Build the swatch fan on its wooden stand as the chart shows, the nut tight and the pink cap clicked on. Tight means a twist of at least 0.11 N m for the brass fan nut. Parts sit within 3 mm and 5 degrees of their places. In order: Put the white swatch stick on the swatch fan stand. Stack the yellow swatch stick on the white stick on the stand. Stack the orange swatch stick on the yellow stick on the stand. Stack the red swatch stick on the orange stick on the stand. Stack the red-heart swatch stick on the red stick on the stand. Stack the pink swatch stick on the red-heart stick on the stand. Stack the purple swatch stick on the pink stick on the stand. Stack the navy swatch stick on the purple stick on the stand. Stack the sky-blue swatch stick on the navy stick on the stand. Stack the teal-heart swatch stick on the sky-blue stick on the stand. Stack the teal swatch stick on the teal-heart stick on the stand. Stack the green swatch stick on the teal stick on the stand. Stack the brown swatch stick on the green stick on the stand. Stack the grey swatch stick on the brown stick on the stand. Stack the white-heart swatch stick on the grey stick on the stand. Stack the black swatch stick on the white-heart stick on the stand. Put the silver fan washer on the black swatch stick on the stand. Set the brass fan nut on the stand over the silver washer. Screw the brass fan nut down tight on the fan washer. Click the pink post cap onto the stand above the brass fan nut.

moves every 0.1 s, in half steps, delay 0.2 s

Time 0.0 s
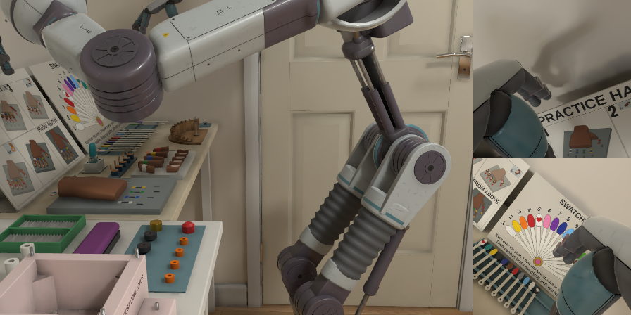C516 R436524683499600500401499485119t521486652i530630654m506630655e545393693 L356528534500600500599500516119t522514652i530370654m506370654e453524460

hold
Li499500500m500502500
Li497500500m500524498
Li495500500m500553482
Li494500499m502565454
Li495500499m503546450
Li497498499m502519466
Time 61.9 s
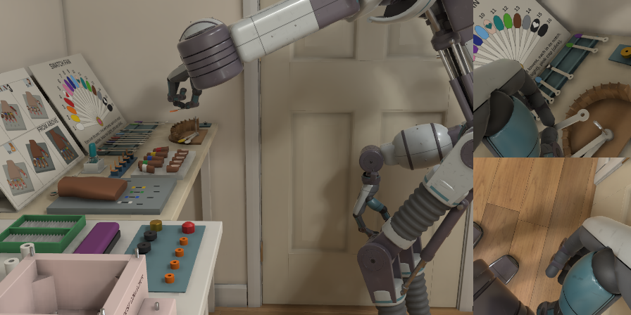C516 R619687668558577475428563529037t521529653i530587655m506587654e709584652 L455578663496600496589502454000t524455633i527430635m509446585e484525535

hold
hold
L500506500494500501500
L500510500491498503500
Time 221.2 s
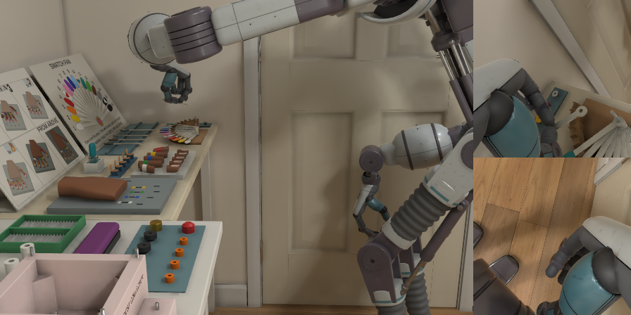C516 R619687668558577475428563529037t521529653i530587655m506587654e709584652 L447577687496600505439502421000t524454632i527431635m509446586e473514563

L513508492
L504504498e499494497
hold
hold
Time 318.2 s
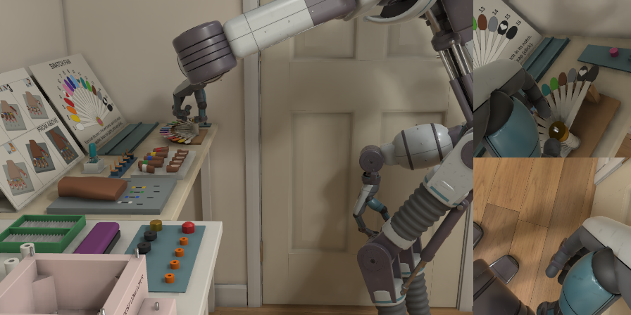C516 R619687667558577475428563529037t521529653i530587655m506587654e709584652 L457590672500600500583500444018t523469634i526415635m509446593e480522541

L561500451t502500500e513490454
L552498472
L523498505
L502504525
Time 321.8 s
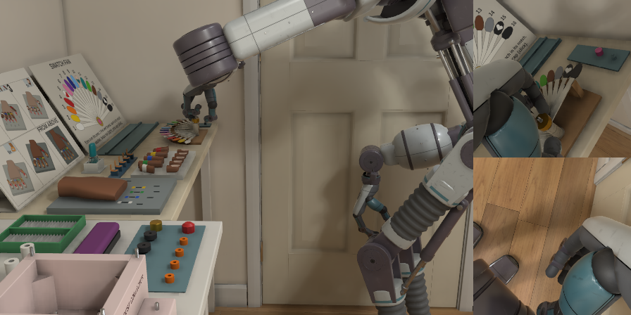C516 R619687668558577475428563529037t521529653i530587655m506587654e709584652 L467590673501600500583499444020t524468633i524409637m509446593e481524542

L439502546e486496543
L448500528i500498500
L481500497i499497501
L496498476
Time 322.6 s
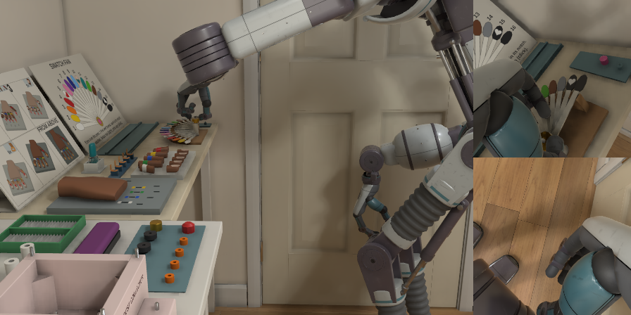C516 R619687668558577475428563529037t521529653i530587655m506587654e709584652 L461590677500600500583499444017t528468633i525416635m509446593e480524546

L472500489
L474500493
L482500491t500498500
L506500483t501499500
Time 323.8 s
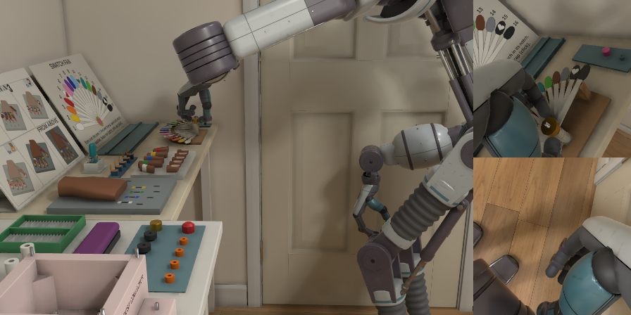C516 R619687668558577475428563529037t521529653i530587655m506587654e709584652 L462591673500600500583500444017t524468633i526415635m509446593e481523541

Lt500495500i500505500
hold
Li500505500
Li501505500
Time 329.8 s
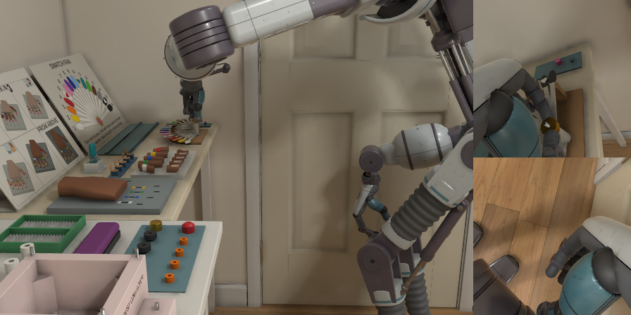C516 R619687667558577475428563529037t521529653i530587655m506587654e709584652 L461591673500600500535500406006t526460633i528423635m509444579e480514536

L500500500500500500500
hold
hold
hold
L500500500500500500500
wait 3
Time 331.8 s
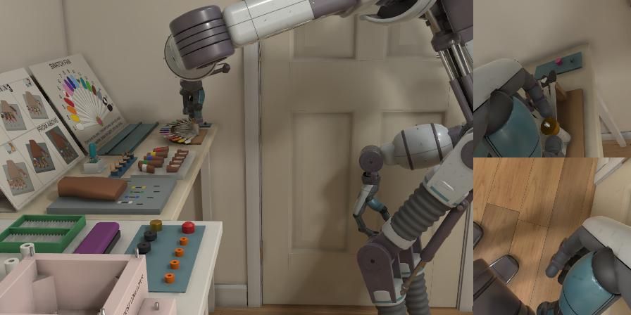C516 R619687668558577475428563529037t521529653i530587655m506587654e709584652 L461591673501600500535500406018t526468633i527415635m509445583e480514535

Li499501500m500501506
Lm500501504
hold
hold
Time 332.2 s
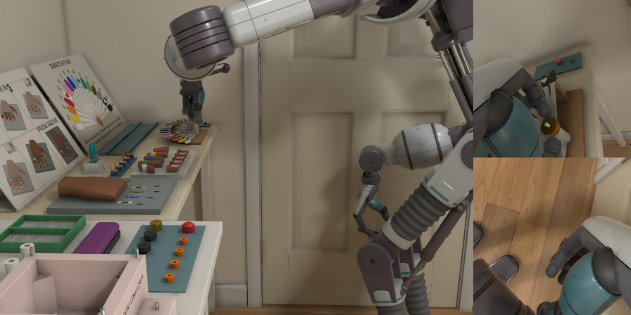C516 R619687668558577475428563529037t521529653i530587655m506587654e709584652 L461591673501600500535500406018t524469633i525415635m509446592e480514535

L502486501498502499500t500498500i500502500
L502470504t500495500i501505500
L500454512500498500500
L499450521500490500500t500501500i500501500
L497460541500480500500t500498499i500503499m500500499
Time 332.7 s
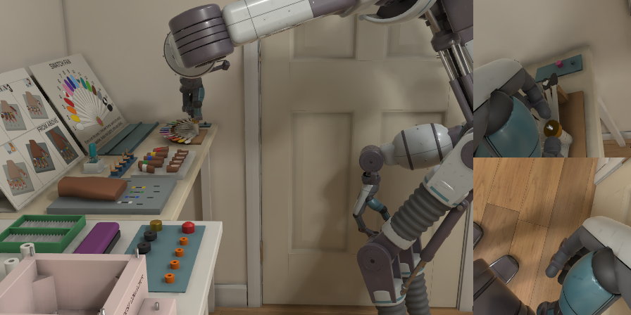C516 R619687668558577475428563529037t521529653i530587655m506587654e709584652 L461587674501600500534500406015t524467633i526418635m509446592e479513536

L497476560502472501500t500502500i500501500m500499501
L496492572501468503500t500498500e484520573
L494498575501464503500t500497499i500503499m500500499e485522581
L496500576501464503500t500500501i500499500m499500500
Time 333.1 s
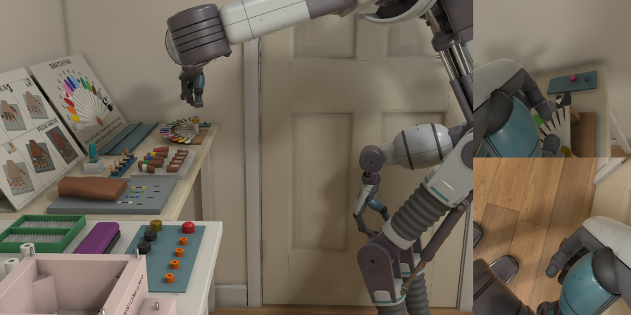C516 R619687667558577475428563529037t521529653i530587655m506587654e709584652 L461579682501600501547500411011t524465633i526421635m509446592e477514543

L496504576501464503500t500500501
L496508576501464503500m500500501
L496514576501464503500
L496534572501470503500e508530591
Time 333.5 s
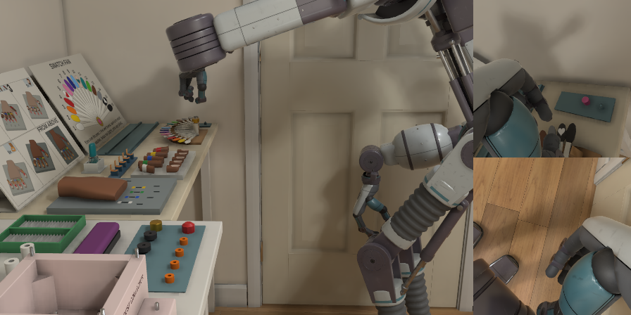C516 R619687668558577475428563529037t521529653i530587655m506587654e709584652 L459579698500600501568501427010t524464633i526421635m508446592e474519561

L496552564501478503500e512530580
L497560546501486503500e513532556
L500558526e513530532
L500550514e511524517
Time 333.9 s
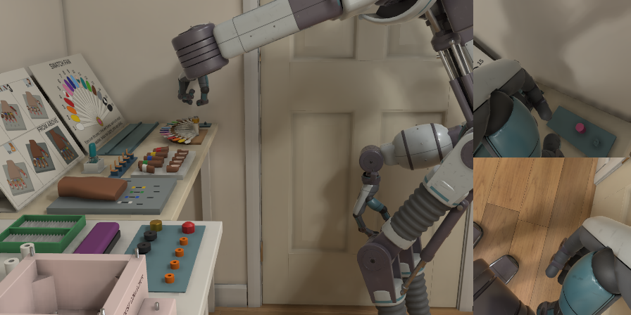C516 R619687668558577475428563529037t521529653i530587655m506587654e709584652 L458585713499600501582501443011t524464634i526420635m509446593e476526580

L501534510
L499518504
hold
hold
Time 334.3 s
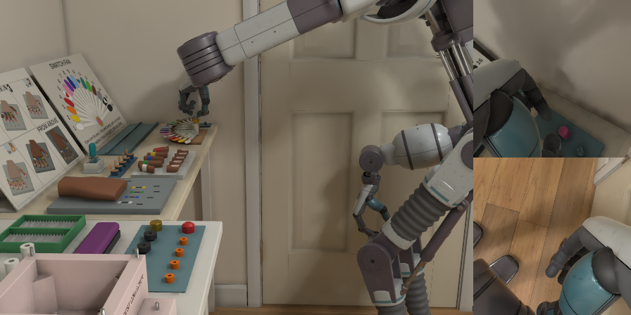C516 R619687667558577475428563529037t521529653i530587655m506587654e709584652 L458596717498600501584502446011t524464634i526420635m509446593e478531585

L501502498
hold
hold
L504508505
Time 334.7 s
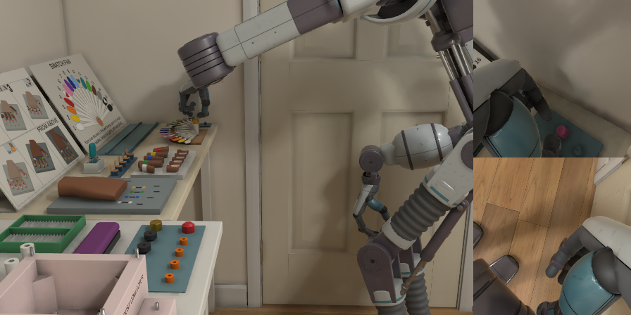C516 R619687668558577475428563529037t521529653i530587655m506587654e709584652 L458596717498600502584502445011t524464634i526420635m509446593e478531585

L506514509
L506520509499500502500
L501522506
L501522503
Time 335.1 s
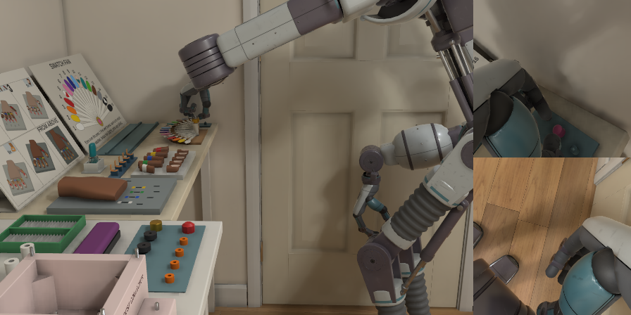C516 R619687667558577475428563529037t521529653i530587655m506587654e709584652 L459598718498600502584502445011t524464634i526420635m509446593e479532586

L499514502
L500508500
L500506500
hold
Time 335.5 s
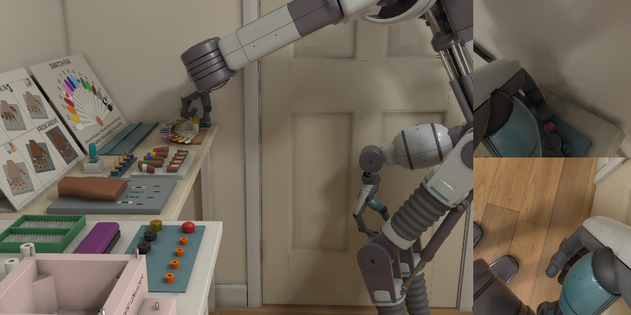C516 R619687668558577475428563529037t521529653i530587655m506587654e709584652 L459602719497600501584503445010t524464634i526420635m509446593e480534588

hold
hold
Lt500496500i500503501
Lt500495500i500504501
Li500505500
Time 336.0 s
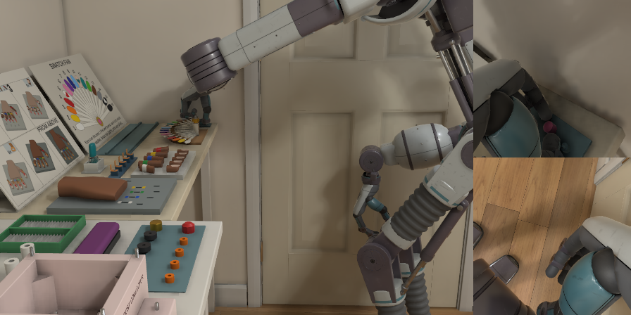C516 R619687667558577475428563529037t521529653i530587655m506587654e709584652 L459602719498600501584503445010t524463633i526420635m509446593e480534587

Lt501497500i501505500
Li501505500
Lt500502500i500501500
Lt500500498i500502498m500500499
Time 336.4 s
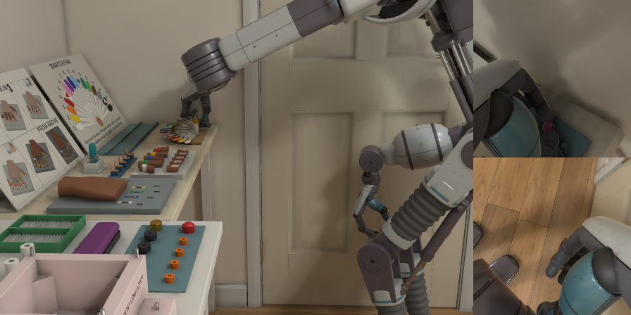C516 R619687668558577475428563529037t521529653i530587655m506587654e709584652 L459603719497600501584503445002t524458634i527426636m509446593e480534587

Lt501497497i501504497m500501496
Lt501495498
L500500500m500500496
Li500503500m500500496
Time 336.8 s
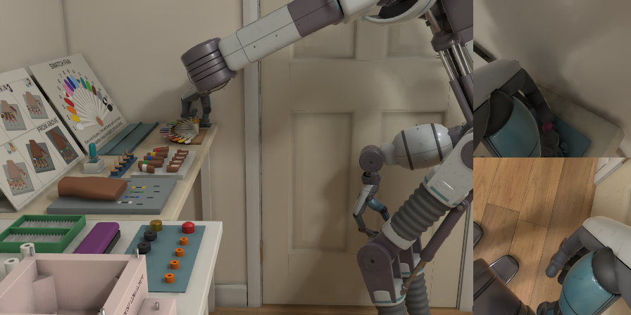C516 R619687668558577475428563529037t521529653i530587655m506587654e709584652 L459603719497600501584503445002t524459632i527427634m509446590e480534587

Lt500499500i500501500m500500496
Lm500500496
Li500502499
Lt500498500i500503499m500499498
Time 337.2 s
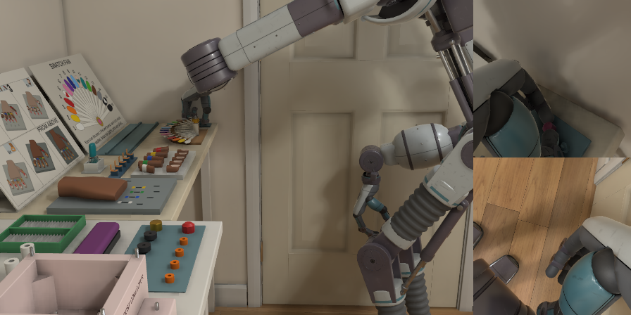C516 R619687668558577475428563529037t521529653i530587655m506587654e709584652 L459603719497600501584503445001t524458632i527427635m509446585e480534587

L500494500
L500482500
L499464497e491480496
L502450494e487472491
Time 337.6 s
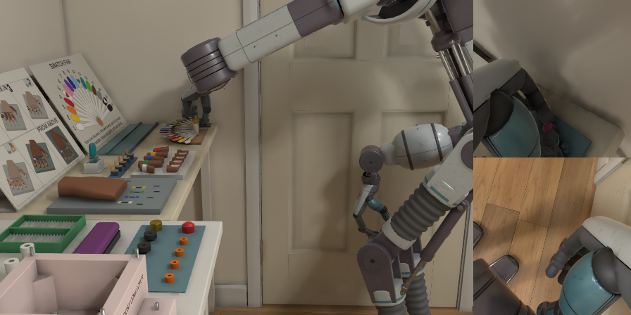C516 R619687668558577475428563529037t521529653i530587655m506587654e709584652 L459602719497600501584503445002t524459633i527427635m509445583e480534587

L502438482e485470479
L501430465e484468463
L499428442t501497499e483466441
L501442417500502500500t501496499i501503499m500500499e487468417
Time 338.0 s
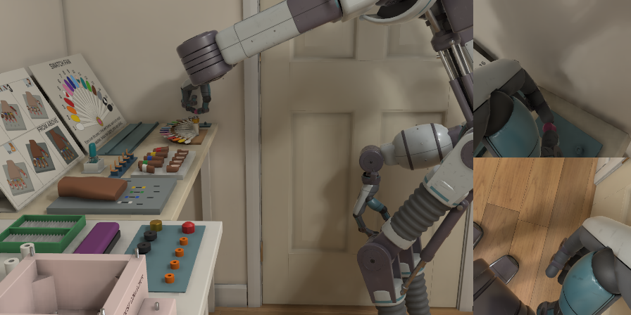C516 R619687668558577475428563529037t521529653i530587655m506587654e709584652 L459590716497600501584503446002t524459633i527427635m509445583e477530585

L502460401t501495498i501504498m500499498e492472402
L503476392498502499500i501505498m500499497e499476395
L502490394t501495498e507480395
L502498401498502499500t501494498i501506498e511480402
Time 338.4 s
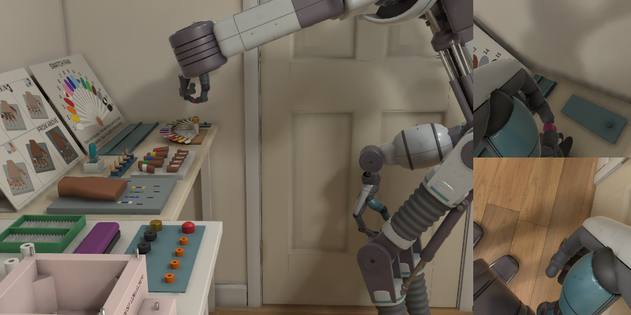C516 R619687667558577475428563529037t521529653i530587655m506587654e709584652 L459579698496600502583504445002t524458633i527427635m509445581e475523568

L504504414m500500499
L501508429499502497500
L501512448
L501514465t500496498i500504498
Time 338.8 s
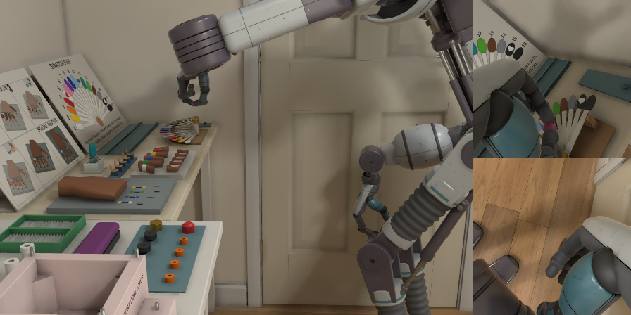C516 R619687667558577475428563529037t521529653i530587655m506587654e709584652 L460578678497600502583504444001t524458633i527428636m509444579e477519547

L500512481498500499500t500498499i500503499m500500501
Lm500501502
Lt501497499m500501503
L500500500
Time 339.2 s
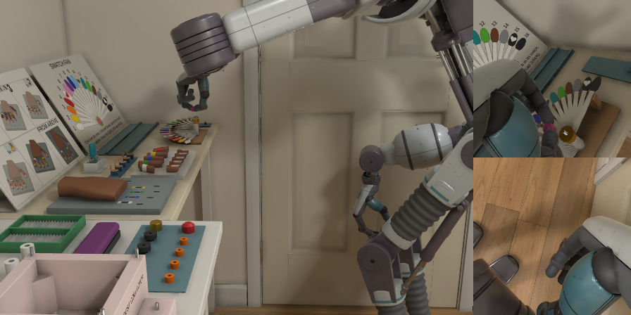C516 R619687668558577475428563529037t521529653i530587655m506587654e709584652 L460581671498600502582503443002t524458633i527428636m509444579e480518539

hold
L502502501
L504508505
L506512509
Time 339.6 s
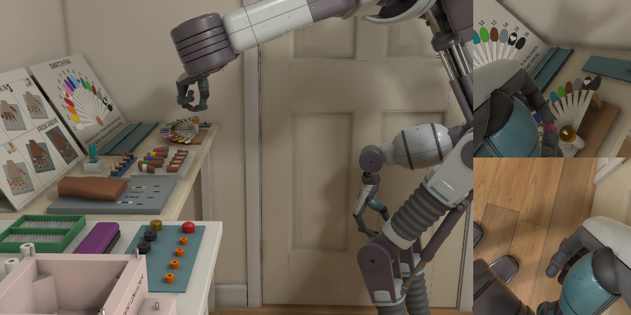C516 R619687668558577475428563529037t521529653i530587655m506587654e709584652 L460581671498600501582503443002t524458633i527428636m509445582e480518539

L506514509
L505512508
L502510504
L502508501502500501500
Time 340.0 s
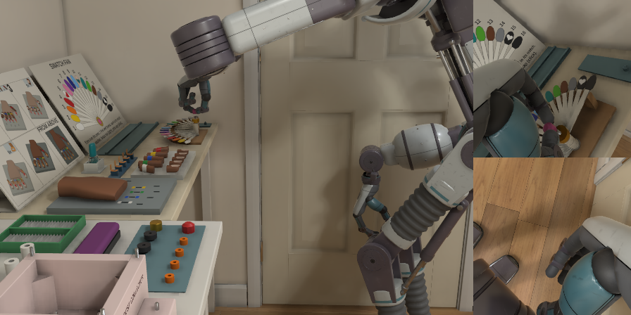C516 R619687668558577475428563529037t521529653i530587655m506587654e709584652 L462584673498600501582503443002t524458633i527428636m509445582e480520540

L501506498
L500506500
L500506500
L500506500
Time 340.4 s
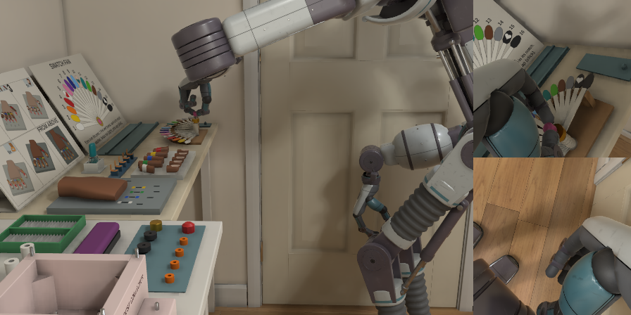C516 R619687668558577475428563529037t521529653i530587655m506587654e709584652 L462585673497600502582503443002t524458633i527428636m509445582e480521540

L500506500m500500501
L500508500t501496499i501504498m500499500
Lt501495499m500499498
Lt501495498i501505498
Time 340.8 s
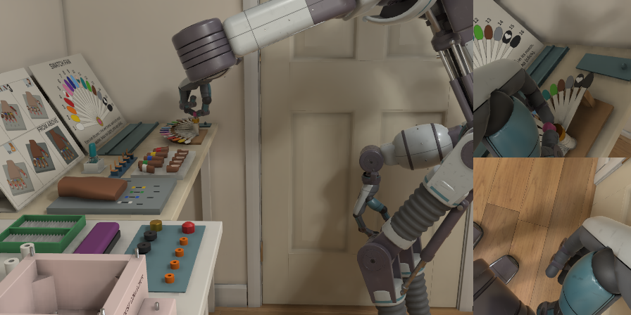C516 R619687667558577475428563529037t521529653i530587655m506587654e709584652 L462586673497600502582504443002t524458633i527428635m509445582e480521540

Lt501494498m500500498
Li501506498m500500498
L498504499
L499502497
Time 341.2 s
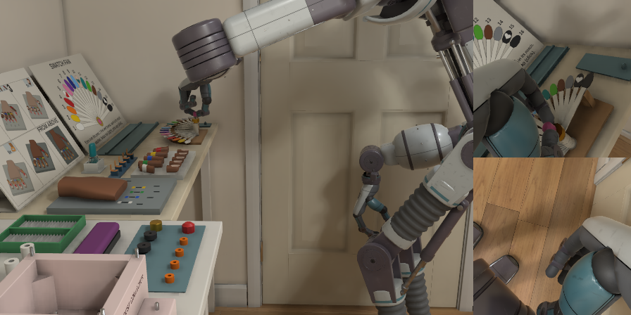C516 R619687667558577475428563529037t521529653i530587655m506587654e709584652 L462586673497600502582504443001t524458633i527428635m509444580e480521540

L499500497i501506497
L501502498e497492501
L503502499
L503502502i500505497
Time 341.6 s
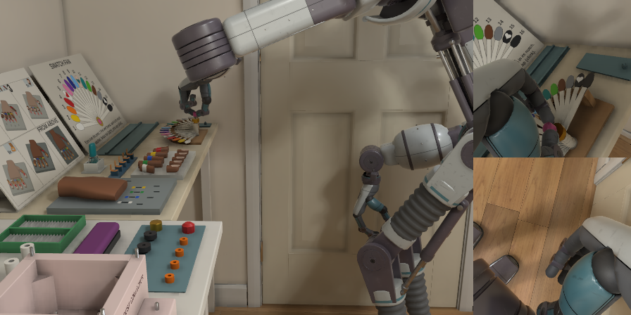C516 R619687668558577475428563529037t521529653i530587655m506587654e709584652 L462586673497600502582503443001t524458633i527428635m509444579e480521540

L502504504i501506497
L501504506
L498504503
L496504502
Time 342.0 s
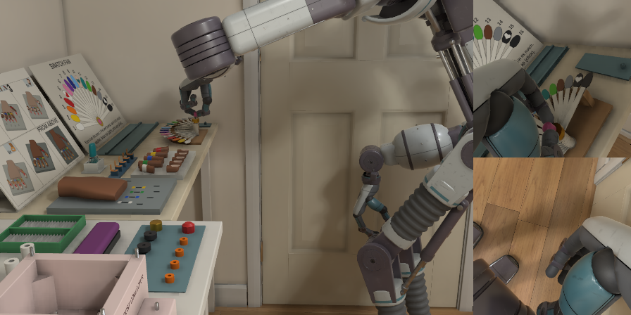C516 R619687667558577475428563529037t521529653i530587655m506587654e709584652 L462586673497600502582503443002t524458633i527428635m509444579e480520541

L496504499
L494504498
L495506497
L499504497i500505498
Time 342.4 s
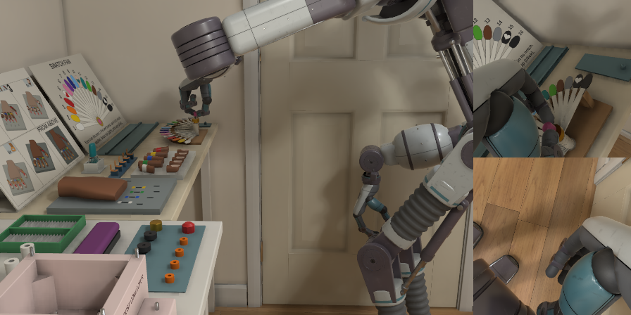C516 R619687667558577475428563529037t521529653i530587655m506587654e709584652 L462586674497600502582503443002t524458633i527428635m509444579e480520541

L503500499t500497499i500503499
Li500502499m500500501
Lm500501503
hold
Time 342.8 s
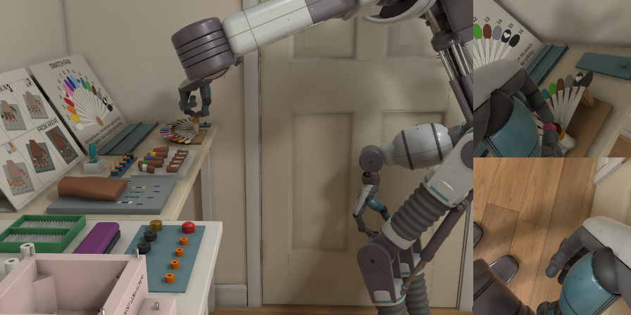C516 R619687668558577475428563529037t521529653i530587655m506587654e709584652 L462587673497600502582503443002t524458633i527428635m509444579e480521541

hold
L500502500t501495498i501506497m500500502
Lt501492497i502509496m500500501
L500506500t501491497i502509496m500499499
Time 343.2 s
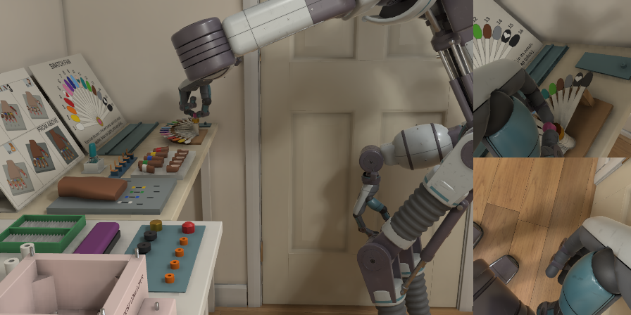C516 R619687668558577475428563529037t521529653i530587655m506587654e709584652 L462587673497600502582503443001t524458633i527427635m509445582e480521541

L500508500m500499497
L501508498
L501510498t501490496i501511495m500500498
Lt502488495i502513493
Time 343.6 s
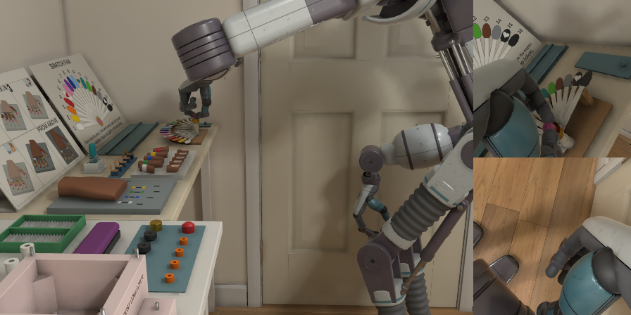C516 R619687667558577475428563529037t521529653i530587655m506587654e709584652 L462587673497600502582504443001t524457633i528428635m509444580e480521541

Lt502486494i503515492
Lt502484493i503516491
Lt503482492i503518490
Lt503481491i504519489
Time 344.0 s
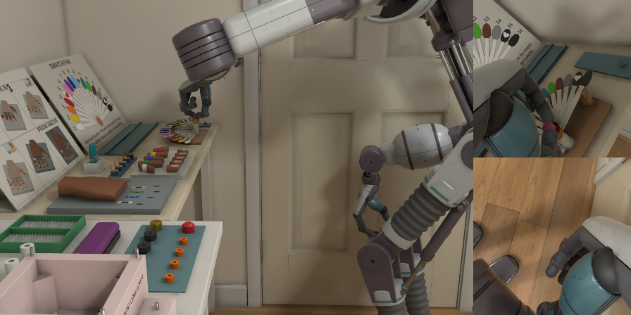C516 R619687667558577475428563529037t521529653i530587655m506587654e709584652 L462587673497600502582504443000t524457633i527428635m509444579e480521541

L498512499
L498514499
hold
hold
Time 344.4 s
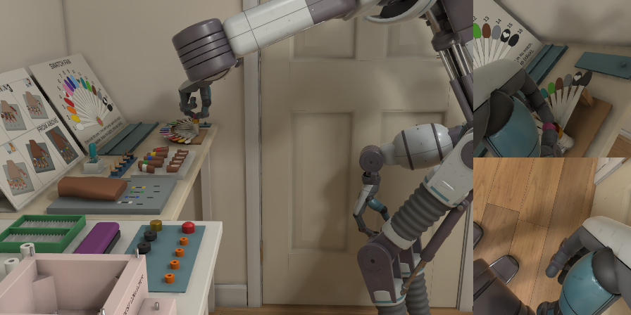C516 R619687667558577475428563529037t521529653i530587655m506587654e709584652 L462588674497600502582504443000t524457633i527428635m509444579e480521541

L501508498
L501502498
L499498497
L499494497
hold
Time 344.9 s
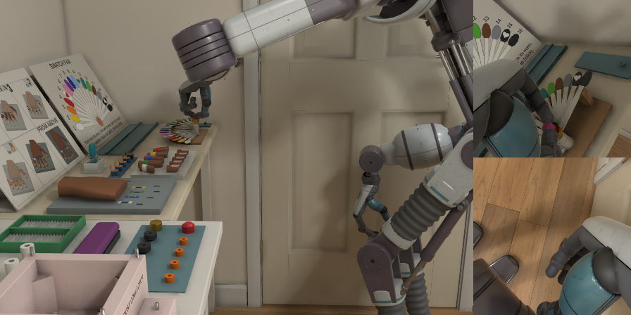C516 R619687668558577475428563529037t521529653i530587655m506587654e709584652 L462588674497600502582504443000t524457633i527428635m509444579e480521541

hold
L501500498
hold
hold
hold
L500500500
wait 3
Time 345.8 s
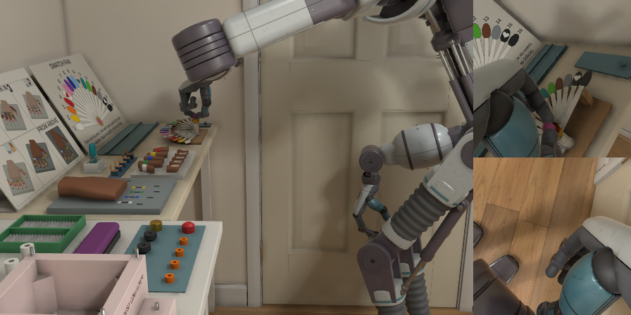C516 R619687668558577475428563529037t521529653i530587655m506587654e709584652 L462587673497600502582503443000t524456633i527428636m509444579e480521541

Lt503483491i504518489
Lt501492496i502509495
Lt500501500i500501500
Li500499500
hold
Lt500501500i500499500
Li500499500
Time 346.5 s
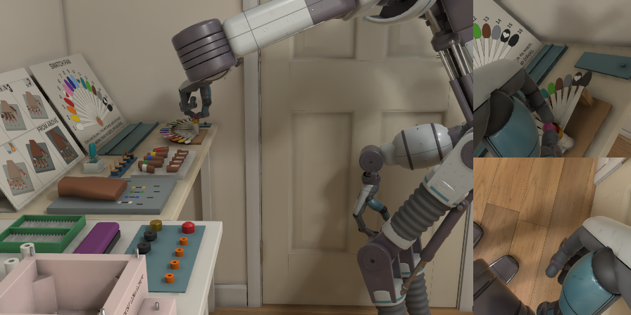C516 R619687668558577475428563529037t521529653i530587655m506587654e709584652 L462587674497600502582503443003t524458633i527426636m509444579e480521541

Lt500505500i499494499m500500501
Lt500510500i498490499m500501507
Lt500511500i498489499m500502509
Lt500510500i499491500m500501509
Lt500509501i499491500m500500506
